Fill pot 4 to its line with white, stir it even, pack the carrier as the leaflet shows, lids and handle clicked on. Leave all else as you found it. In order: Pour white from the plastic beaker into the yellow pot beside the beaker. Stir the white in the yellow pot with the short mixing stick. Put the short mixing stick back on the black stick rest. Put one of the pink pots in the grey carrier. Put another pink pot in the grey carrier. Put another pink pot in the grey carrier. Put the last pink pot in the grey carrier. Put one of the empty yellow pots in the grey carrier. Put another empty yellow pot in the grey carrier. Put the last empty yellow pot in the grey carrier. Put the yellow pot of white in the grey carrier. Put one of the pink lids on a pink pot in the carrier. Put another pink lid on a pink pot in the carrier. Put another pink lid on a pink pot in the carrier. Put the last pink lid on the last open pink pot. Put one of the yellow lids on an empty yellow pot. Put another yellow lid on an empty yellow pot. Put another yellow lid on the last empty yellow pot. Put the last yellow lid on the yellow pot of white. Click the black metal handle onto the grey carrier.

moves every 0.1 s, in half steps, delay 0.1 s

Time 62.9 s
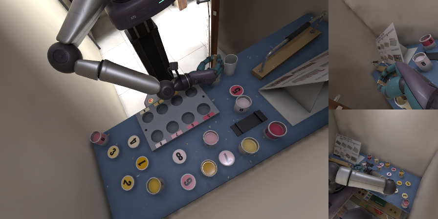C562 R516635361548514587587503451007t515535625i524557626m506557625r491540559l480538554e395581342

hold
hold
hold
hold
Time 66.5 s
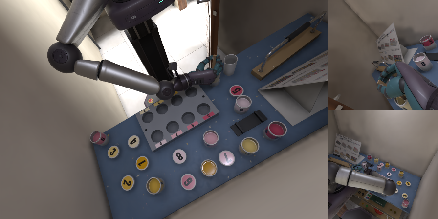C562 R515635361548515586587502451007t515535625i524557626m506557625r491540559l480538554e394581342

R538500525
R547500500
R534500472
R512500457
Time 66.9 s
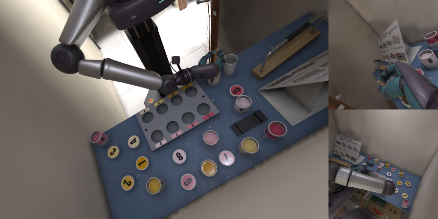C562 R519635366548514587587502451007t515535625i524557626m506557625r491540559l480538554e396584342

R483498460
R462498477
R454498506e463490522
R462498530
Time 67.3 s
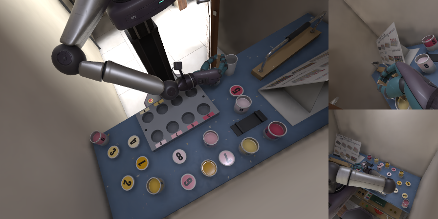C562 R519635359548514587587502451007t515535625i524557626m506557625r491540559l480538554e397582340

R489498547
R516500546
R538500525
R545500500
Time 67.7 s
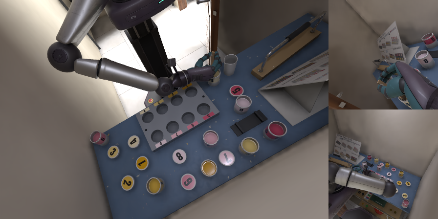C562 R515635365548514587587502451007t515535625i524557626m506557625r491540559l480538554e393583344

R534498472
R512500457
R483498460
R462500477
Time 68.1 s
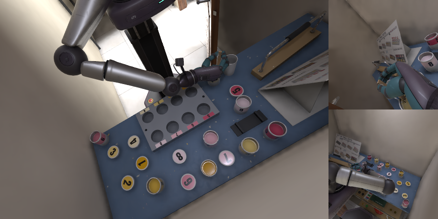C562 R521635362548514587588502452007t515535625i524557626m506557625r491540559l480538554e398584341

R454498506
R462500530
R490498545
R516500546
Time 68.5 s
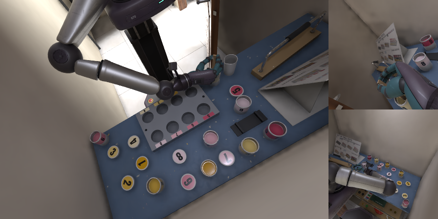C562 R515635361548515586587502451007t515535625i524557626m506557625r491540559l480538554e394582343

R538498525
R547500500
R533498474
R512500457
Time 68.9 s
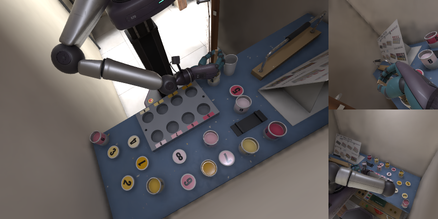C562 R519635366548514587587502451007t515535625i524557626m506557625r491540559l480538554e396584342

R483498460
R460500476
R454498506
R462498530
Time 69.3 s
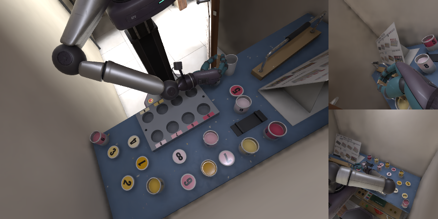C562 R519635359548514587587502451007t515535625i524557626m506557625r491540559l480538554e397582341

R490498545
R516500546
R538500525
R547500500
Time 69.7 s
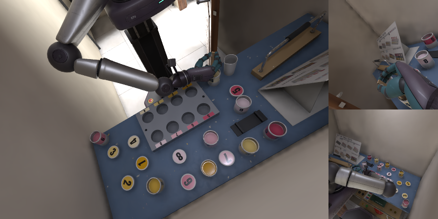C562 R515635365548514587587502451007t515535625i524557626m506557625r491540559l480538554e393582343

R533500474
R512498457
R483498460
R462498477
